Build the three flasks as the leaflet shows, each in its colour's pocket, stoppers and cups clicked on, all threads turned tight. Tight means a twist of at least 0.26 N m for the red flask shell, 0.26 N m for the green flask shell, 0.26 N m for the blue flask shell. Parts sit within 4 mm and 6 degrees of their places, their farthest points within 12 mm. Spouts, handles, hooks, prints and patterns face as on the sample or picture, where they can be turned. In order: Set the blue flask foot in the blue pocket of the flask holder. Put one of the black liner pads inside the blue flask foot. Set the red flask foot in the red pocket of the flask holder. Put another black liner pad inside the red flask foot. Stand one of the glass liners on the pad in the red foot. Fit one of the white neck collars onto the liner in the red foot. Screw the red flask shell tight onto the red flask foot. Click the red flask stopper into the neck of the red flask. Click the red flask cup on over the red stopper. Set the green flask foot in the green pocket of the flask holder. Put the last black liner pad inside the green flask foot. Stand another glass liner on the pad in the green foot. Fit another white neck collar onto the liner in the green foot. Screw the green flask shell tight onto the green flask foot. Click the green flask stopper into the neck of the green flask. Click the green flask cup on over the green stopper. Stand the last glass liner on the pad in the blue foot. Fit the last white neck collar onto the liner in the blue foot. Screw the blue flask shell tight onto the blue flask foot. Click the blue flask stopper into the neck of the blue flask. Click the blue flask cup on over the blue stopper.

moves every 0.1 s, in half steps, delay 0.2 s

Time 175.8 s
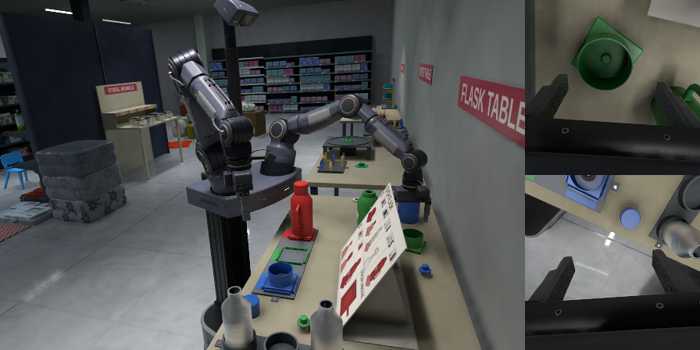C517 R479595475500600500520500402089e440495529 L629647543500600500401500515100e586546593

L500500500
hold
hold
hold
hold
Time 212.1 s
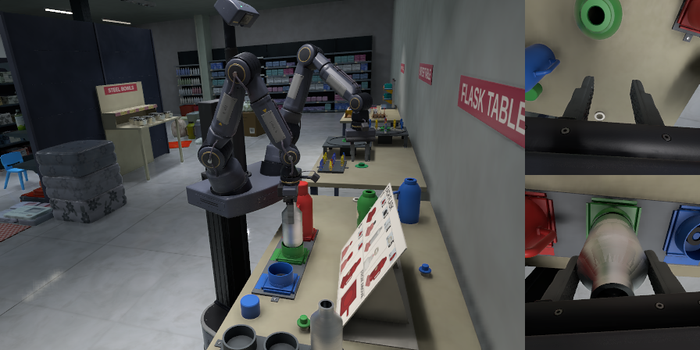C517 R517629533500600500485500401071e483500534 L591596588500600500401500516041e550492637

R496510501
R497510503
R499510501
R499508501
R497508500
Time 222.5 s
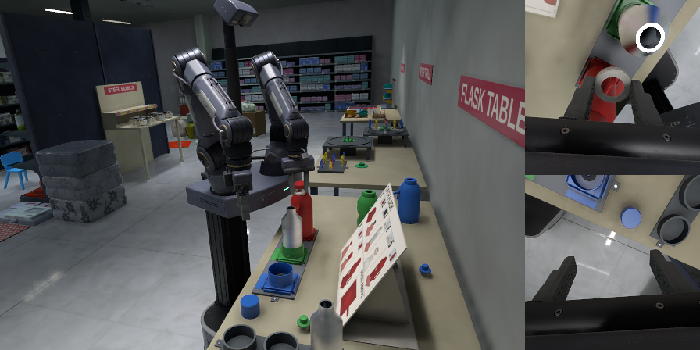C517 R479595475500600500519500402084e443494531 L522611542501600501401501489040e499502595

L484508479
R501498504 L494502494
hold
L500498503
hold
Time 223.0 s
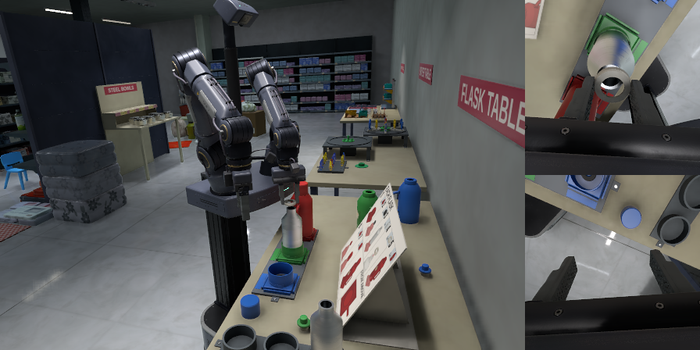C517 R479595475500600500519500402084e443494531 L516614533501600500401501489040e496505590

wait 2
L501498504
hold
L503498503
hold
L500498503
hold
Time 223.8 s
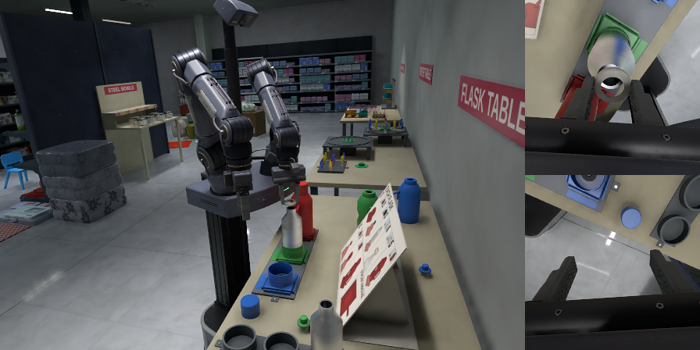C517 R479595475500600500519500402084e443494531 L516614534501600500401501489040e497505590

L500504503
L503514503
L503518503
L501516501
L500512503
L500510503
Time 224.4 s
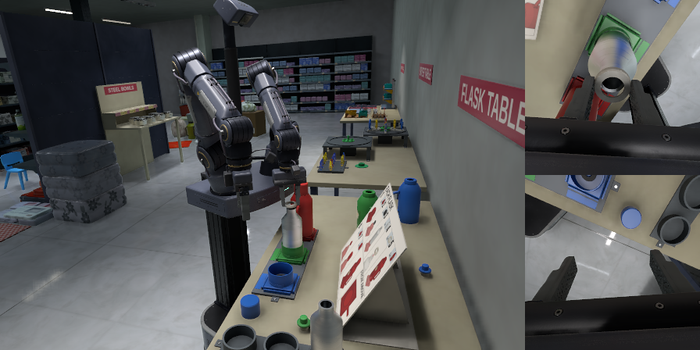C517 R479595475500600500519500402084e443494531 L517617534501600500401501489040e497507589

L500508503
L500506503
L500504503
hold
hold
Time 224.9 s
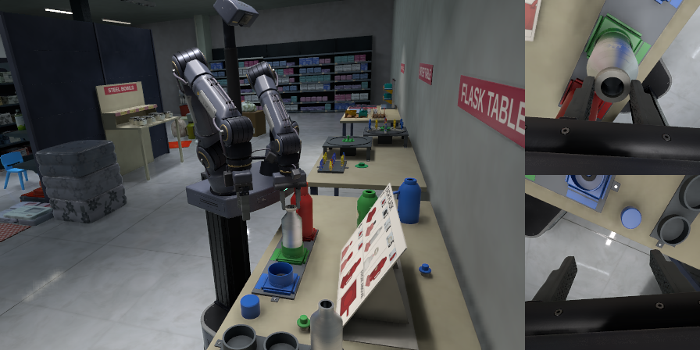C517 R479595475500600500519500402084e443494531 L517619533501600500401501489040e497507587

hold
L500500503500500500526
hold
hold
hold
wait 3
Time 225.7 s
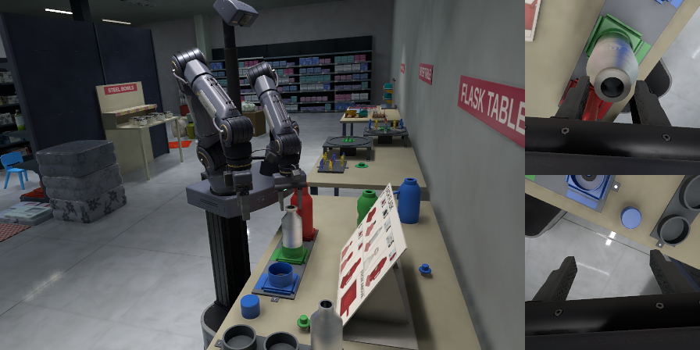C517 R479595475500600500519500402084e443494531 L517620534501600500401501489065e497508587

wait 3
L500488503
L501476504
L510456507500502500500
L521440512500508500500
L550450526499518501500e533468532
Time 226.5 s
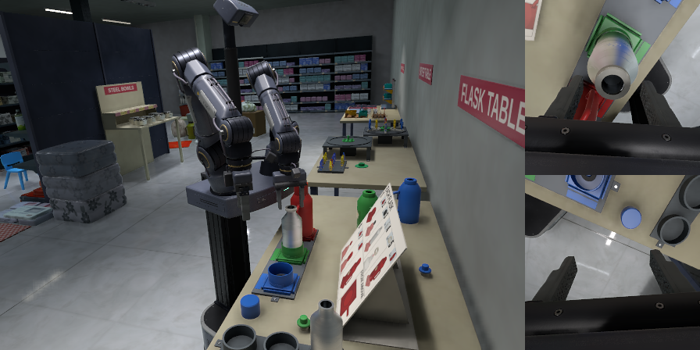C517 R479595475500600500519500402084e443494531 L517616534501600501401501490066e498505590

L578470540500526500500
L597484547500532500500
L601492548500534500500
L601494551500536500500
L603494552500536500500e570486520
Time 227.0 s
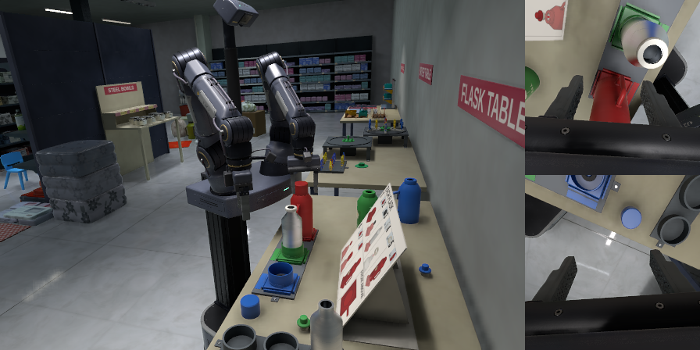C517 R479595475500600500519500402084e443494531 L536607542500600500401500511066e513497597

L601494551500534500500e564492520
L603496552500536500500
L601496551500536500500
L604498551501536499500
L602502550501536499500
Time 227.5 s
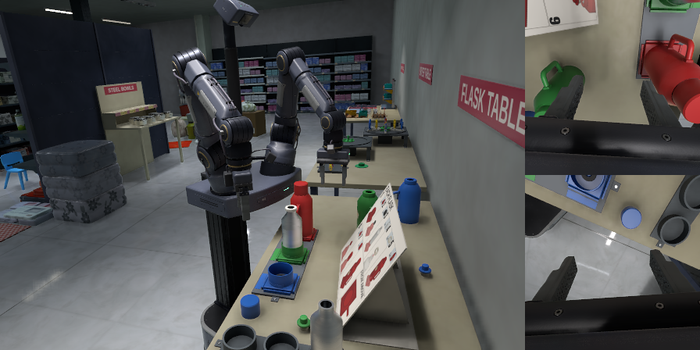C517 R479595475500600500519500402084e443494531 L564606556500600500410500544066e533495604

L600504550500534500500
L594508547499532499500e555512515
L585510544499530499500e550514509
L557508530500520500500
L527504515500510500500
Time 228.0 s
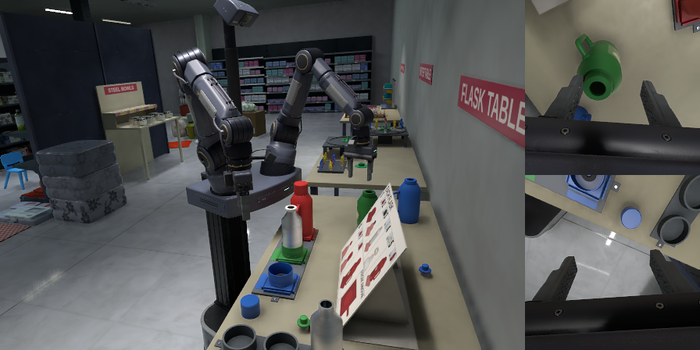C517 R479595475500600500519500402084e443494531 L591607568500600500429500570066e550497609

L510500507
hold
hold
hold
hold
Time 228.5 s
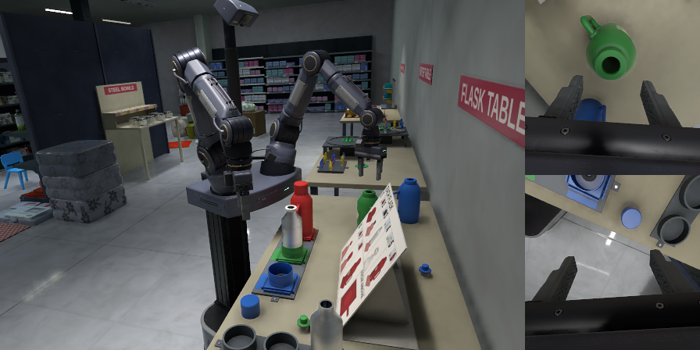C517 R479595475500600500519500402084e443494531 L597608571500600500434500575066e552498610

hold
L497500500
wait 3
L497528500
L499556499
L500568500500502500500
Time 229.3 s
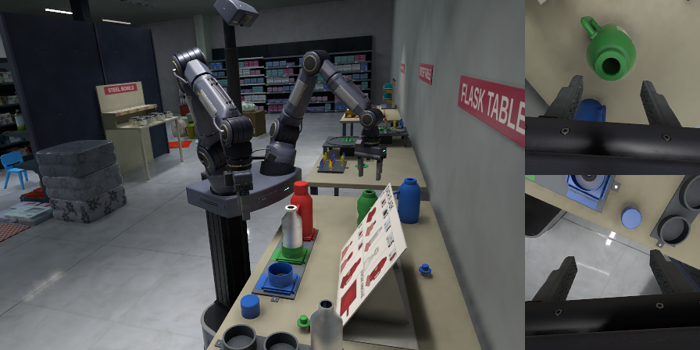C517 R479595475500600500519500402084e443494531 L597611571500600500434500575066e553499608

L500564500
L499546501
L497528503
L497512503
hold
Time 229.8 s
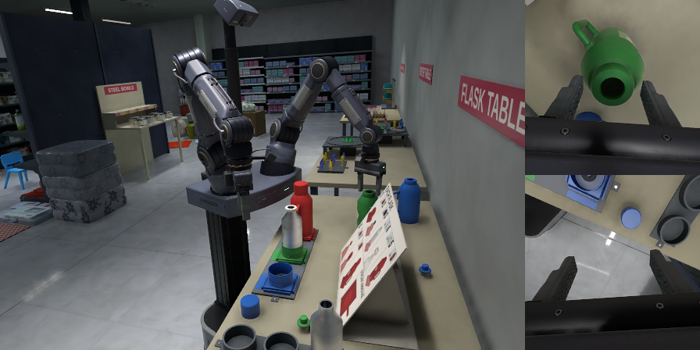C517 R479595475500600500519500402084e443494531 L597625571500600500434500575066e559505602

L500500500
hold
L500498503500500500476
hold
hold
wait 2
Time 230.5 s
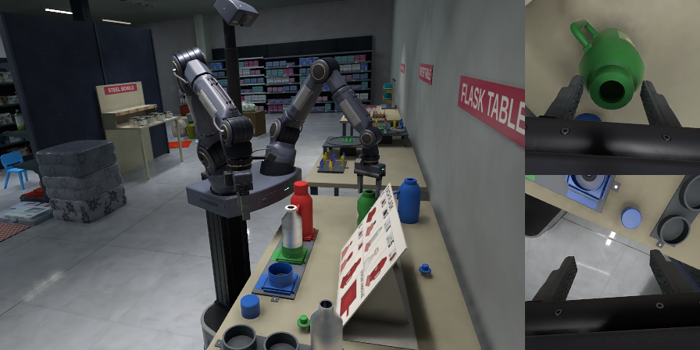C517 R479595475500600500519500402084e443494531 L597626571500600500434500575062e559506601

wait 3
L499500501500500500490
Le517502517
Le530502532
Le532504536
Le532506534
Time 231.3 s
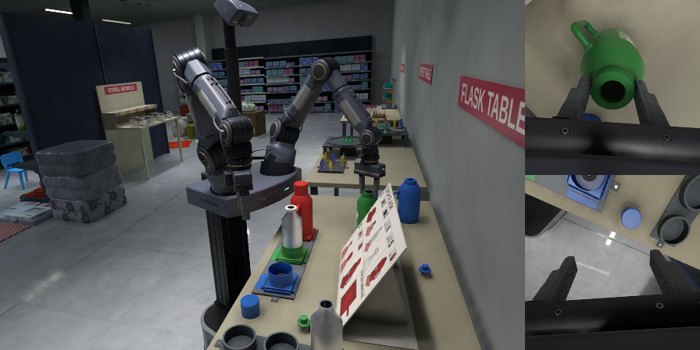C517 R479595475500600500519500402084e443494531 L596626570500600500434500575049e562506605

Le532506534
L500498500e532508534
L499492501499498499500e519504527
L496484499499494499500e504496518
L482464493500478500500e482482510
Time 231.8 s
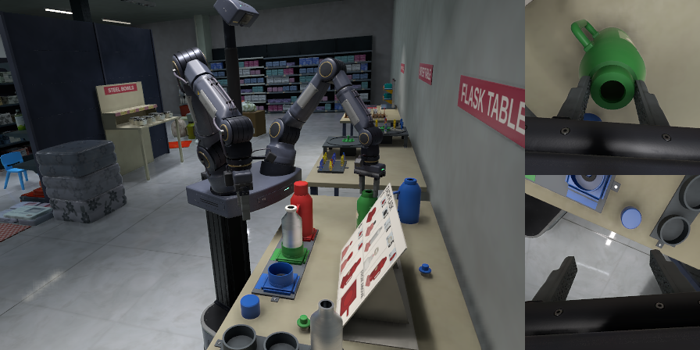C517 R479595475500600500519500402084e443494531 L597626570500600500434500575049e569507613

L464446485500460500500
L445438477500440500500
L432438473500422500500
L427440468500416500500
L425438466500412500500
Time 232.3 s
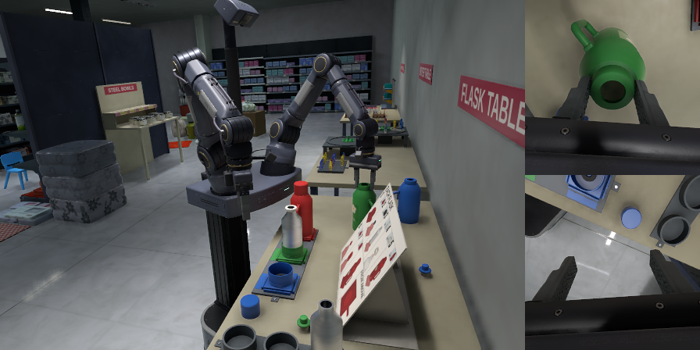C517 R479595475500600500519500402084e443494531 L588614566501600500412500547049e558499615

L423440467500412500500
L425440468500412500500
L427442468500414500500
L427440468499412499500
L427440468499412499500e439486499
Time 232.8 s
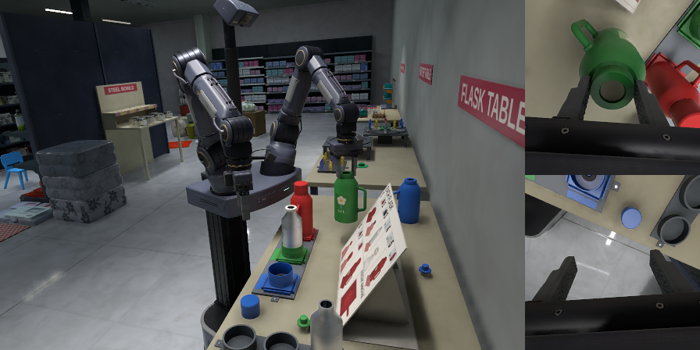C517 R479595475500600500519500402084e443494531 L567598557500600501406501467049e541493615

L426440467500412500500
L425442468500414500500
L425440468499412499500
L427442468499412499500
L427446468500412500500
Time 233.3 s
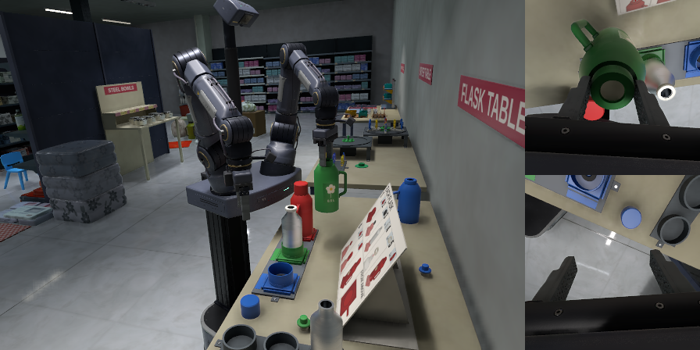C517 R479595475500600500519500402084e443494531 L547581548500600501460501408049e526490616

L423458467500410500500
L419472466499406499500
L420484467499408499500
L430494471497416500500e435518475
L452500481499440501500
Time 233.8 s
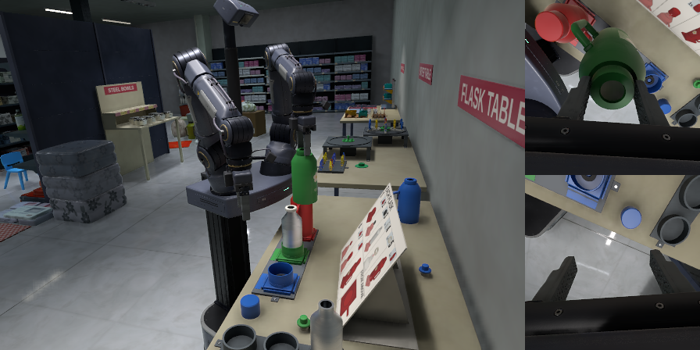C517 R479595475500600500519500402084e443494531 L526570538500600501543501410049e510491611

L473500490500466500500
L491500497500486500500
L499498501
hold
hold
